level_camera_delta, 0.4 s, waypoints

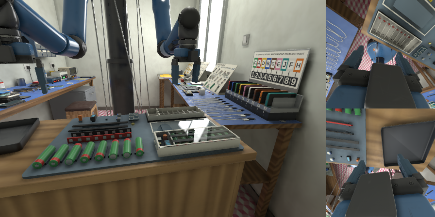R -391 93 403, 0 100 0, -86 0 -50, 94. L 93 93 621, 0 100 0, -86 0 -50, 94. Base. Camera 1102, 0 33 94, 100 -1 0

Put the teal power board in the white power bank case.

R500500501500500500500 L500499501500500500500 B550499502
